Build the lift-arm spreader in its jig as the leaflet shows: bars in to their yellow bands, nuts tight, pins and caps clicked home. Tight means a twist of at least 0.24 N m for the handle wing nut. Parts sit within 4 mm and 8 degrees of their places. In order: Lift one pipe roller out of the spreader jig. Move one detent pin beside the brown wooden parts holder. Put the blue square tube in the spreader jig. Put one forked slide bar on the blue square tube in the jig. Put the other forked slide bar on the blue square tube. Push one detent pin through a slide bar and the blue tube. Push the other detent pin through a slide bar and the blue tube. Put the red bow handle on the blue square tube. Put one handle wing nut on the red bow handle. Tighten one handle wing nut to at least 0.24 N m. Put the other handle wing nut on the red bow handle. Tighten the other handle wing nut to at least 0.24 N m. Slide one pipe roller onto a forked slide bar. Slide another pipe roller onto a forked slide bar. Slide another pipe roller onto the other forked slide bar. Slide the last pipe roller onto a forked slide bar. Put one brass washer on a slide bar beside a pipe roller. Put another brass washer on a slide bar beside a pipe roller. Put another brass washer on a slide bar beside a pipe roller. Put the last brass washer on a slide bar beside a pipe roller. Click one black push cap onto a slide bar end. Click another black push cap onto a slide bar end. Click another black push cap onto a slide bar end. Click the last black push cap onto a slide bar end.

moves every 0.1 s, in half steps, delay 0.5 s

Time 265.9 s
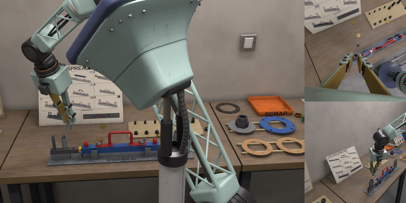C525 R409674578518594529586499449020e478537491

hold
R502502501
hold
hold
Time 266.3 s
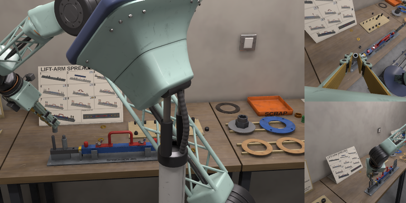C525 R394677572538580546577500436020e455548486

hold
hold
hold
R501514503
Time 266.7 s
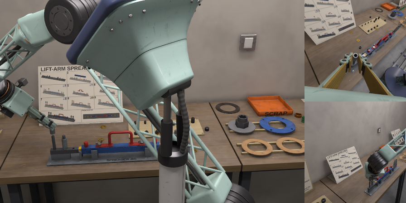C525 R392678572541577548576500435020e448553485

R503528504497500501500
R503536504
R502536501
R500550500499500502500
R500556500
R502564501
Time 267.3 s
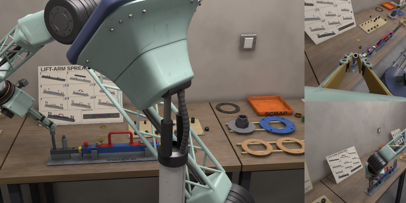C525 R392680572541577548576500435020e448553486

R504554500
R504532500
R504512500
hold
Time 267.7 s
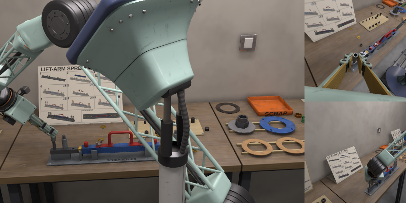C525 R392688572541578547576500435020e445556487

hold
R500500500500500500500
hold
hold
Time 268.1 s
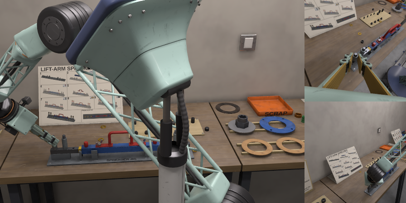C525 R392697572541578548576500435020e442560489

hold
R500500500
hold
hold
hold
R499500502500500500513
hold
R500500500
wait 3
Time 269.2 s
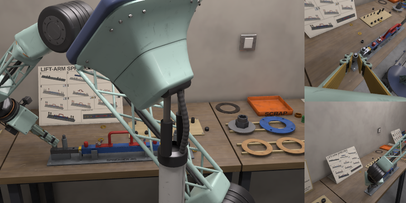C525 R392697572540578547576500435020e442560489

R502468501500500500511
R504434502
R509400504496500503500
R515398514491500505500
R538430536480502515500
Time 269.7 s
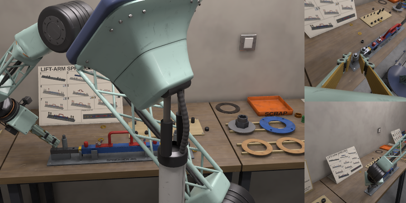C525 R392697572540578547576500435033e442560489

R554476558471502524500
R565516572464502529500
R563538566465500532500
R563552566465500530500
